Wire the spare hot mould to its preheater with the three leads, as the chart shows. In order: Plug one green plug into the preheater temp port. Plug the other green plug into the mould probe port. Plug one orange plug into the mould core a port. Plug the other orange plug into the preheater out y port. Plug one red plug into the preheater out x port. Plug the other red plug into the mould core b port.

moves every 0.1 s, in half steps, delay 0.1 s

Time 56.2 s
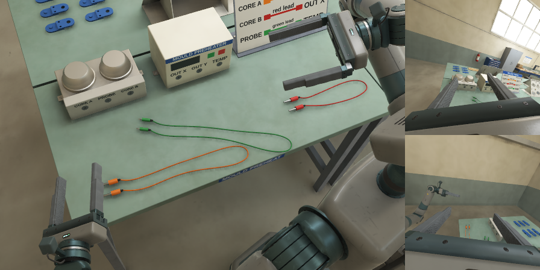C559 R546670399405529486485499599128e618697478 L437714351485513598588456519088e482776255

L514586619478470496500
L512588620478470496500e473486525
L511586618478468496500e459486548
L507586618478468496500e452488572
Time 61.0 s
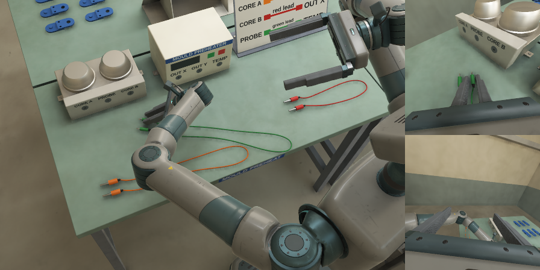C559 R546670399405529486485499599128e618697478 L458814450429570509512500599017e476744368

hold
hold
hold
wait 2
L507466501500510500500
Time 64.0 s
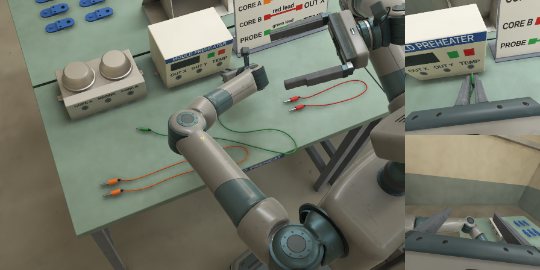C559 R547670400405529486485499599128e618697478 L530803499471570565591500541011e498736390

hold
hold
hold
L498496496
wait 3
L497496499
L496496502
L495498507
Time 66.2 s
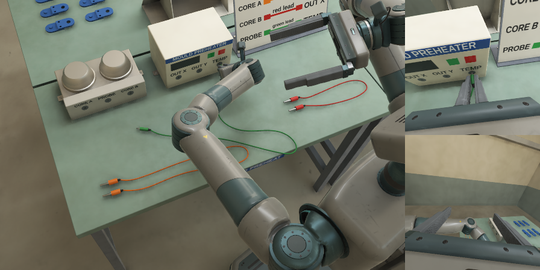C559 R547670399405529486485499599128e618697478 L527803504471571565591500541011e500736392

L491496514
L491496514
L489496517
hold
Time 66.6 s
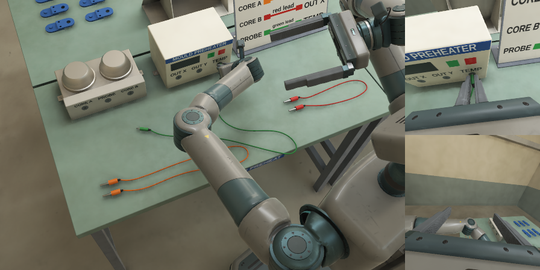C559 R547670399405529486485499599128e618697478 L527803505471571564591500541011e501736392

L492496511
L497496499503500501500
L499496494
L501496493
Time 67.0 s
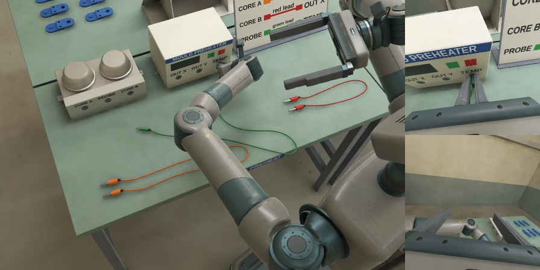C559 R546670400405529486485499599128e618697478 L526803506471571564591500541011e501736393

hold
L501496493
hold
hold
hold
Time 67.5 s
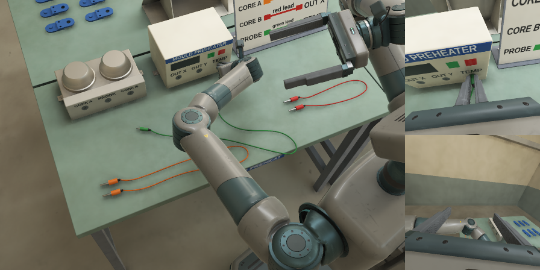C559 R546671400405529486485499599128e618696478 L526803506471570565591499541011e501736392

L500496496
hold
hold
hold
L500496496500500500523
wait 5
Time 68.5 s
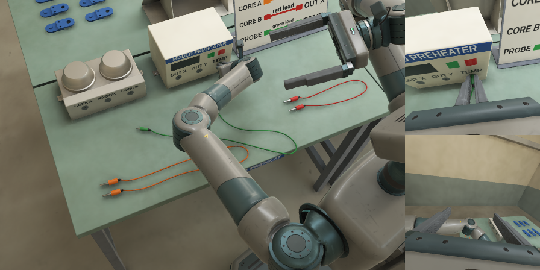C559 R546670400405529486485499599128e618696478 L526803506471571565591499541016e501736392

L503492492500498500516
L507474474500490500500
L507452449500480500500
L492442419500468500500
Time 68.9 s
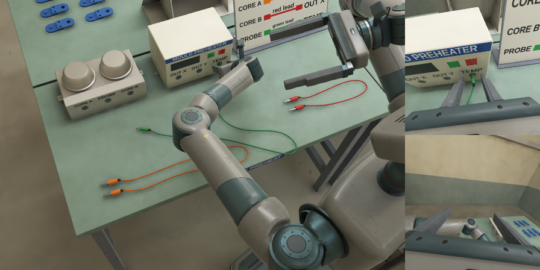C559 R546670400405529486485499599128e618697478 L527802505470571564591500542050e500736392

L466444398500460500500
L433462388500458500500
L409482389500458500500e442494458
L394496390498458501500e439498451
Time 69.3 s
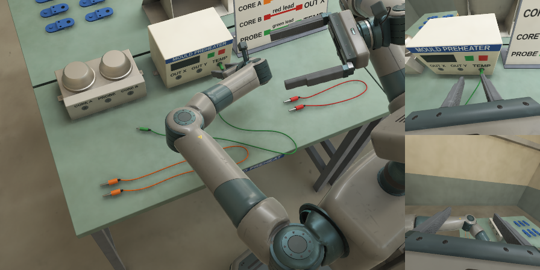C559 R547670399405529486485499599128e618697478 L523793491459570558581499558050e495733389

L390502390498458501500e439500448
L388504391498458501500
L388506391498458501500
L388506391500458500500
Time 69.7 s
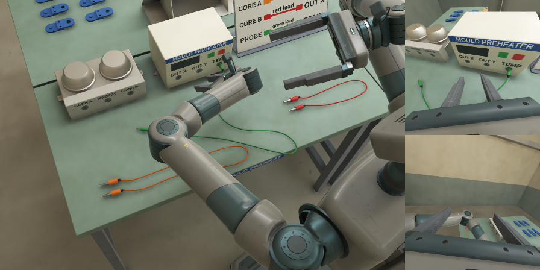C559 R546671400405529486485499599128e618697478 L506793475447570547566499575050e485732381

L390506390500458500500e446490443
L390508390500458500500e446476443
L390508390498458501500e451480444
L390512392497458499500e454476445
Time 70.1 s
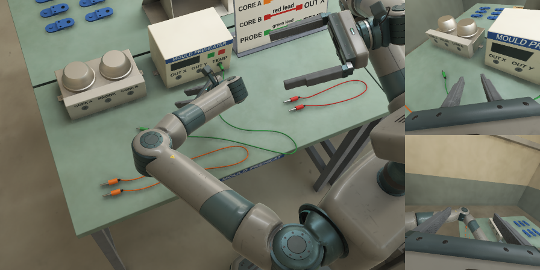C559 R546670399405529486485499599128e618697478 L488794458438570535548499588050e475732371

L394518399497458499500e461480450
L408528417499462498500e470488459
L427532436500466500500
L453526461
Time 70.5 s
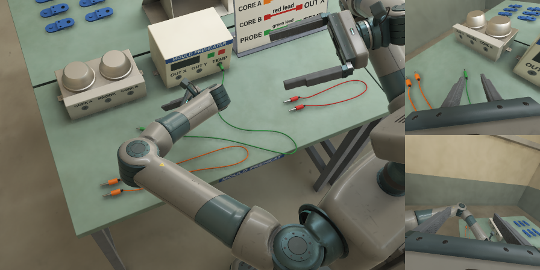C559 R546670399405529486485499599128e618697478 L471797442432571519527499596050e468728362

L477518481498486501500
hold
L498502496
L501498497500500500500
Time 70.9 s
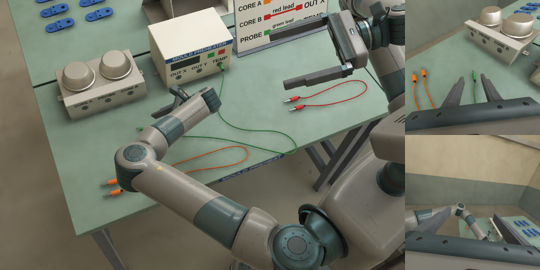C559 R546670399405529486485499599128e618697478 L465801438431571512517500599050e467730361

L501498497
hold
hold
hold
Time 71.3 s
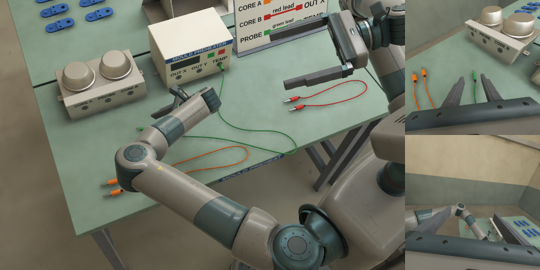C559 R546670399405529486485499599128e618697478 L465801438431571512517500599050e467730361

hold
L502498499
L503498501
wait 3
L499502498500500500476
L484522504500496500500
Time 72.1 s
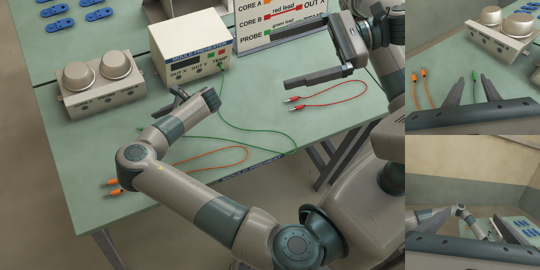C559 R546670399405529486485499599128e618697478 L465801438431571512517500599050e467730361

L466544508501494502500
L456562511501492502500
L458564510501494502500
L471548506500496500500
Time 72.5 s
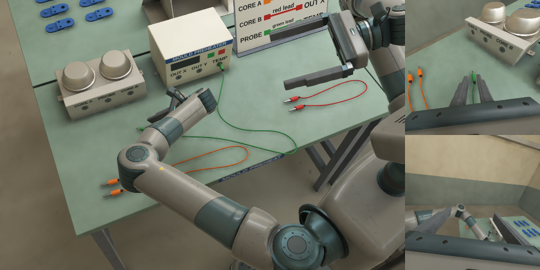C559 R546670399405529486485499599128e618697478 L461807439430571510514500599026e468734361

L485528501
hold
hold
hold
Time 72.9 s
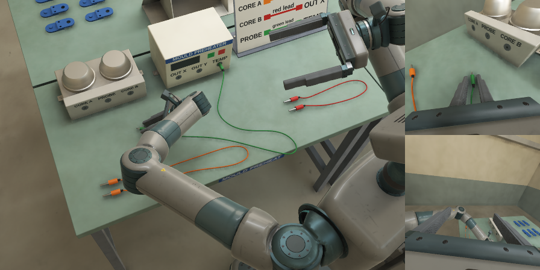C559 R546670399405529486485499599128e618697478 L457814440430571508512500599026e470737362

L500498500500500500491
hold
L502498499
hold
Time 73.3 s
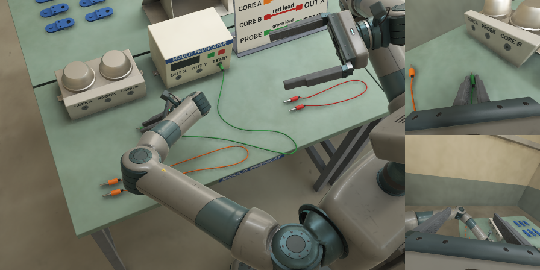C559 R546670399405529486485499599128e618697478 L457814440430571509512500599017e470737362

L501498497500500500483
hold
hold
hold
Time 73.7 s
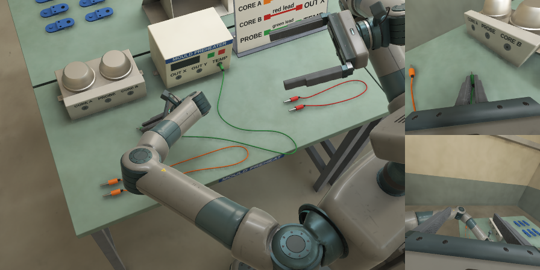C559 R546670399405529486485499599128e618697478 L457814440430571508512500599011e470737362

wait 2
L504480500501510502500
L505462502501522502500
L502446504502534499500
R503498496 L494440505500542500500
L483444506499548498500e455450435
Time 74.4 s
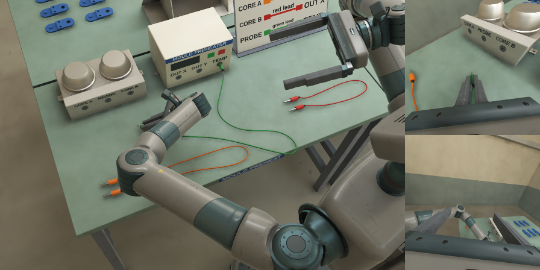C559 R546670400405529486485499599128e618697478 L457810441431570515522500598011e467734359

L472452507500550500500e456452428
L458464506500550500500e457456421
L446474508502550499500e461462419
L436482506500550500500e463470415
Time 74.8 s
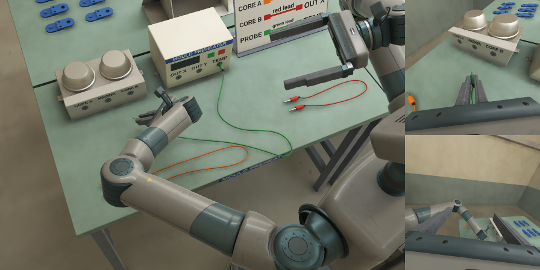C559 R546670399405529486485499599128e618697478 L453802442437571533547500588011e460726348

L429486505500550500500
L427490506502552499500
L429494510502552499500
L433500514502552499500
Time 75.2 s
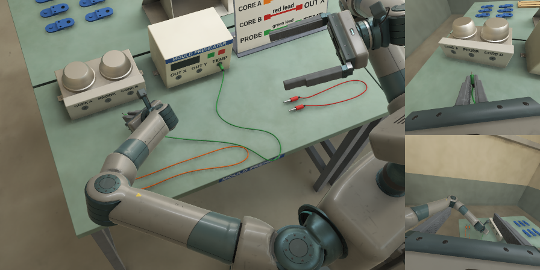C559 R546671399405529486485499599128e618697478 L442800444449571548569500572011e454722334

L440504519500550500500e493482472
L454510528500544500500e499484498
L466512535503536501500e505484522
L480510535503524501500e508492532
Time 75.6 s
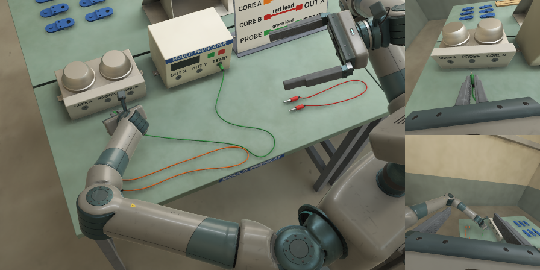C559 R546670399405529486485499599128e618697478 L432801447465572560586500550011e452719328

L485504532e508498534
L493500522
L497498513
hold
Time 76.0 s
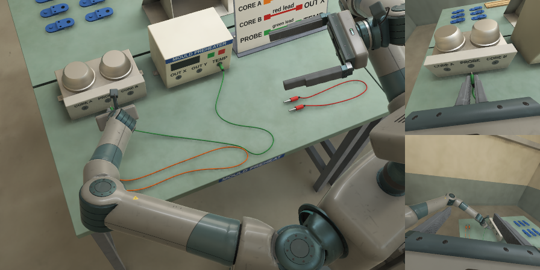C559 R546671399405529486485499599128e618697478 L429803452471571564591500541011e453718331

L501496502
hold
hold
hold
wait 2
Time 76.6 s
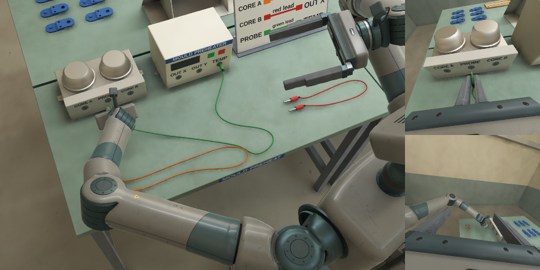C559 R546670399405529486485499599128e618697478 L428803453471571564591500541011e453718332

L504498500
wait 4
L501496502
L498498505
L497498511
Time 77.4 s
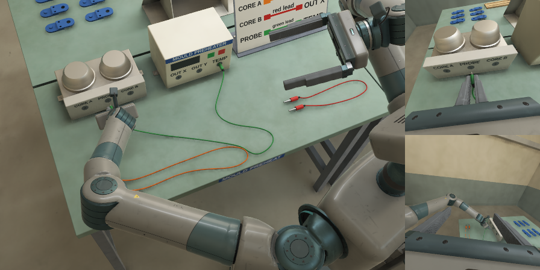C559 R546670399405529486485499599128e618697478 L429803453471571564591500541011e453718333

L497498511
L495498512
L495496512
L496496513
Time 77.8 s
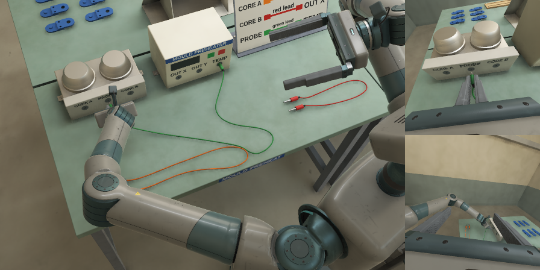C559 R546670399405529486485499599128e618697478 L428803455471571564591500541011e454718335

L497496513
L497496513
L497498513
L496498513
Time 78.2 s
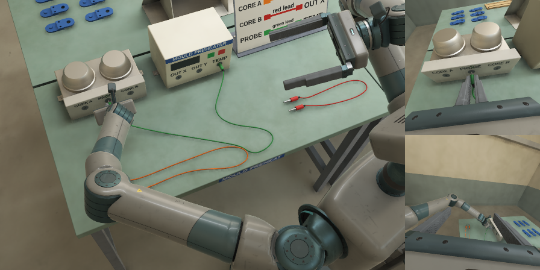C559 R546670399405529486485499599128e618697478 L427803457471571564591500541011e455718337

L496498513
L495498516
L495498516
L493496517
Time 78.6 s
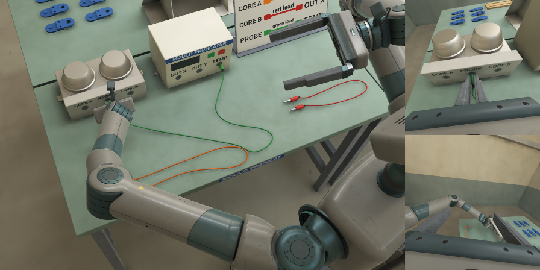C559 R546670399405529486485499599128e618697478 L426803459471571564591500541011e455718339

L494496519
L494496514501500502500
L499496507
L504496498
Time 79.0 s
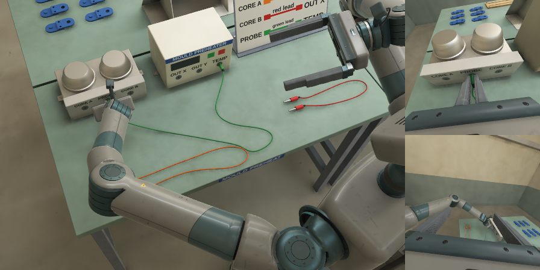C559 R546670399405529486485499599128e618697478 L425803460472572563591500541011e456718341

L504496495
L506496495
hold
hold
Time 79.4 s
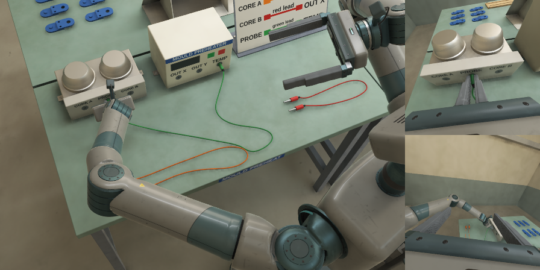C559 R546671400405529486485499599128e618697478 L425803460471571564591500541011e456718340

hold
L507496496500500500523
hold
L504496495
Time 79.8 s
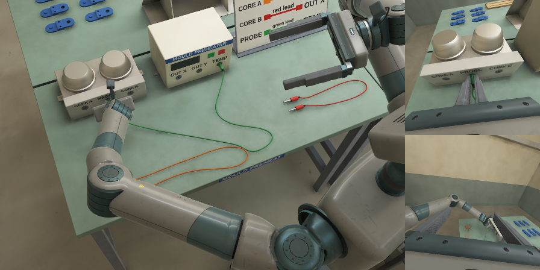C559 R546670399405529486485499599128e618696478 L425803460471571564591500541022e456718340

hold
L501498497500500500516
L505488488500492500500
L510474475500480500500e495492487
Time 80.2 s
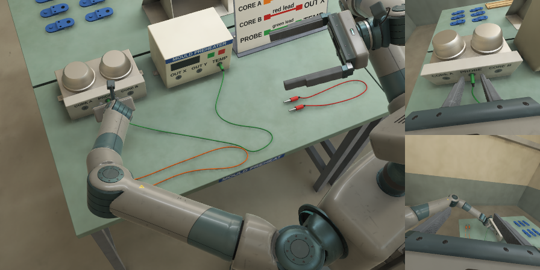C559 R546670399405529486485499599128e618697478 L426803460471571564591500541050e455718339

L515458459500468500500e493484477
L519450445500460500500e492482475
L521454431500454500500e492486475
L522462425502450499500e494490480
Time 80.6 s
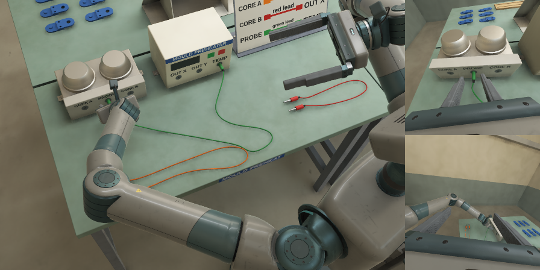C559 R546670399405529486485499599128e618696478 L427798454462572559584500554050e454716335

L522474417500448500500
L525484413500448500500
L527496408500448500500
L527502405500448500500
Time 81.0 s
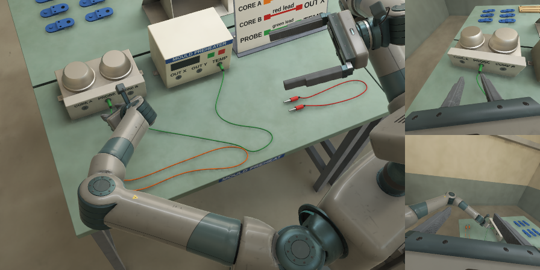C559 R546670399405529486485499599128e618697478 L430793442448571547566499575050e453714331

L528504402499448498500e500508500
L528504402497448499500e501504506
L530506401497448499500
L532506400497448499500
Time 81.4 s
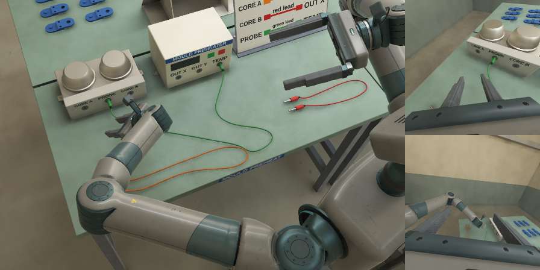C559 R546671399405529486485499599128e618697478 L434794427437572531543499590050e452716329

L533506402497448499500
L533508402497448499500
L531512403497448499500e504514512
L530514406497448499500
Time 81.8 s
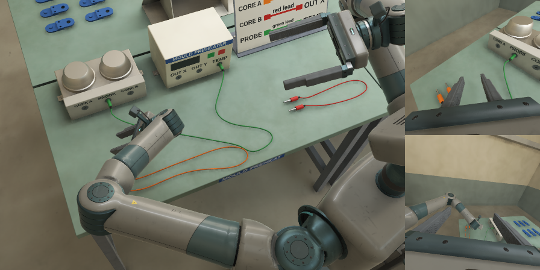C559 R546670399405529486485499599128e618697478 L439795411432572512516499599050e452718329

L528516409497448499500
L526522415497450499500
L515524429497454499500
L508528446498460501500
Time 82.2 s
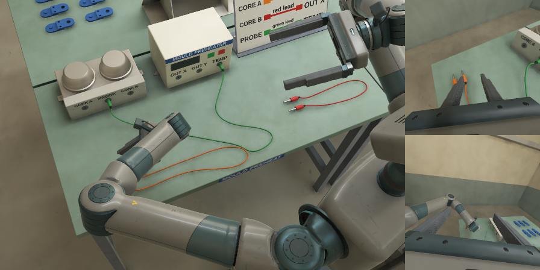C559 R546670399405529486485499599128e618697478 L443797397432573492488499599050e453721330

L502524465500470500500
hold
L500506491
hold
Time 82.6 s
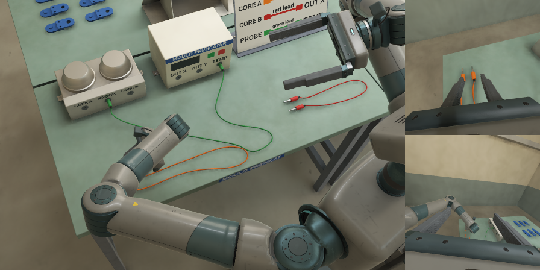C559 R546671399405529486485499599128e618697478 L443801390434573480470500595050e453725331

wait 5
L500498500
hold
hold
hold
L484520495498500501480
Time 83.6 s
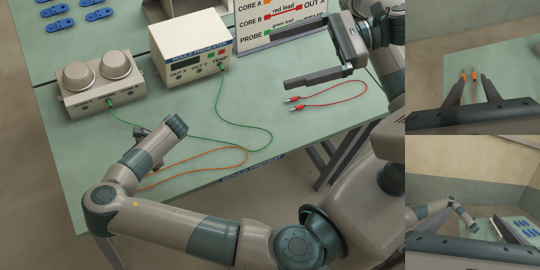C559 R546670399405529486485499599128e618697478 L443802390435573479469500595050e453725331

L466544491
L455562487
L456566489
L470548493
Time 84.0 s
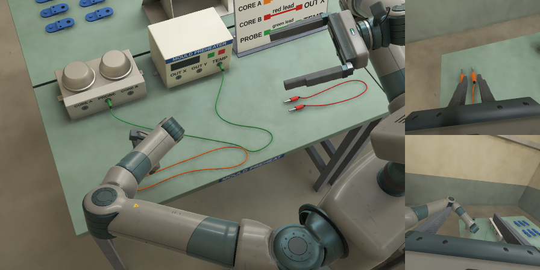C559 R546670399405529486485499599128e618697478 L439807389434572478469501595030e453728330

L484528495
hold
hold
hold
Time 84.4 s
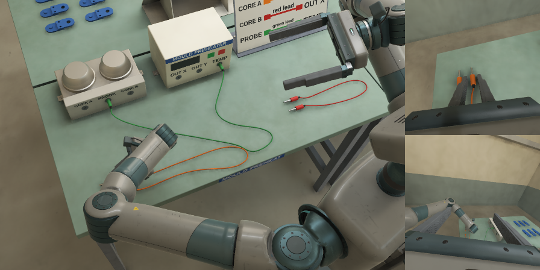C559 R546670399405529486485499599128e618697478 L435814388434572478469501595030e454731329

L503498501500500500491
hold
hold
L502498499
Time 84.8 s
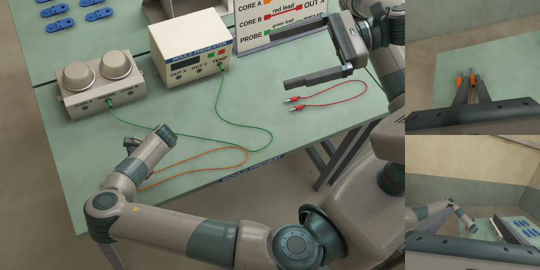C559 R546670399405529486485499599128e618697478 L435814388434572478469500595021e454731329

L502498499500500500479
hold
hold
hold
hold
